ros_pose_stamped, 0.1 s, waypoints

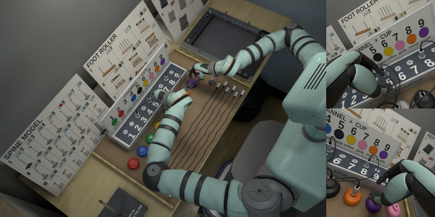R 496 -166 123, 20 30 -93, 96 -25 13, 12, tips 13 22 104, 13 57 106, 5 36 62. L 546 -7 151, 8 -29 -95, -99 -14 -4, 12, tips 13 -22 104, 13 -57 105, 5 -36 62. Base. Camera 161 461 1273, 29 -34 -90, -83 -56 -5
right_pose: {position: {x: 0.4961, y: -0.1656, z: 0.1233}, orientation: {x: -0.770, y: -0.611, z: -0.175, w: 0.056}}
right_gripper: {position: 0.0118}
right_thumb: {thumb_x: 0.0126, thumb_y: 0.0222, thumb_z: 0.1043}
right_index: {index_x: 0.0130, index_y: 0.0570, index_z: 0.1056}
right_middle: {middle_x: 0.0052, middle_y: 0.0361, middle_z: 0.0623}
left_pose: {position: {x: 0.5457, y: -0.0068, z: 0.1513}, orientation: {x: 0.745, y: -0.650, z: 0.128, w: 0.082}}
left_gripper: {position: 0.0116}
left_thumb: {thumb_x: 0.0132, thumb_y: -0.0225, thumb_z: 0.1040}
left_index: {index_x: 0.0128, index_y: -0.0571, index_z: 0.1053}
left_middle: {middle_x: 0.0055, middle_y: -0.0363, middle_z: 0.0622}
base: {forward: 0.0000, left: 0.0000, turn_left: 0.000}

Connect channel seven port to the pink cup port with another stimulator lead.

right_pose: {position: {x: 0.4675, y: -0.1895, z: 0.1334}, orientation: {x: -0.760, y: -0.647, z: -0.056, w: -0.031}}
right_gripper: {position: 0.0127}
right_thumb: {thumb_x: 0.0127, thumb_y: 0.0222, thumb_z: 0.1050}
right_index: {index_x: 0.0131, index_y: 0.0571, index_z: 0.1055}
right_middle: {middle_x: 0.0049, middle_y: 0.0364, middle_z: 0.0612}
left_pose: {position: {x: 0.4936, y: 0.0782, z: 0.1440}, orientation: {x: 0.740, y: -0.672, z: 0.019, w: -0.011}}
left_thumb: {thumb_x: 0.0133, thumb_y: -0.0224, thumb_z: 0.1041}
left_index: {index_x: 0.0132, index_y: -0.0565, index_z: 0.1053}
left_middle: {middle_x: 0.0054, middle_y: -0.0365, middle_z: 0.0620}
base: {forward: 0.0003, left: -0.0002, turn_left: 0.000}
